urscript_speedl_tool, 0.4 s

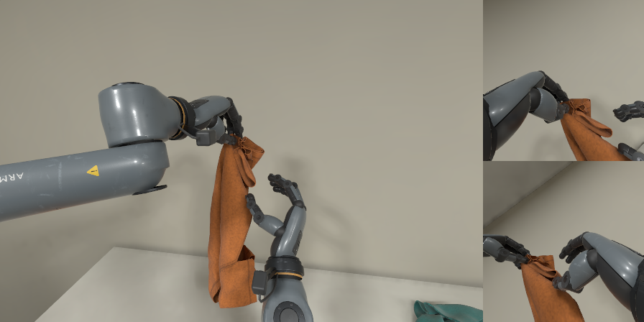R 45 199 442, -53 -36 77, 80 -50 31, 42, tips 17 18 124, 26 76 125, 6 76 125, -15 77 121. L -18 98 477, 35 71 61, -33 70 -63, 0, tips 17 -44 121, 24 -58 125, 6 -57 124, -13 -50 121. Base. Head -2 17. Camera 1499, 0 29 96, 100 0 0

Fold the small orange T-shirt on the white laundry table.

speedl(in_tool([0.000, -0.001, 0.042, 0.00, 0.00, 0.00]), a=5) # right
rq_move(147) # right
set_thumb([0.000, 0.002, 0.000]) # right
set_index([0.000, -0.002, 0.000]) # right
set_middle([0.000, -0.003, 0.000]) # right
set_ring([0.000, -0.003, 0.000]) # right
speedl(in_tool([0.000, 0.000, 0.000, 0.00, 0.00, 0.00]), a=5) # left
rq_move(255) # left
set_thumb([0.000, 0.000, 0.000]) # left
set_index([0.000, 0.000, 0.000]) # left
set_middle([0.000, 0.000, 0.000]) # left
set_ring([0.000, 0.000, 0.000]) # left
set_base([0.000, 0.000, 0.000])
set_head([0.00, 0.00])
